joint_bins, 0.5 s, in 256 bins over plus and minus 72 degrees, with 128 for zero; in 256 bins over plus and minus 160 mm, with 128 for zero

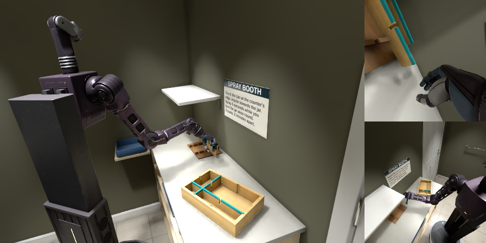R joints 18 10 31 76 -34 -67 12, 421 -494 944, -34 -28 -90, 65 -76 0, 16, tips 13 25 105, 20 54 106, 5 54 106, -9 34 56, -18 32 50. Torso joints 877. Base. Camera -581 -739 1510, 87 36 -34, 35 -93 -9

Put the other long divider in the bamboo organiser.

130 128 128 126 126 127 131 53 128 128 128 128 128 128 128 128 128 128 128 128 128 128 128 128 128 128 128
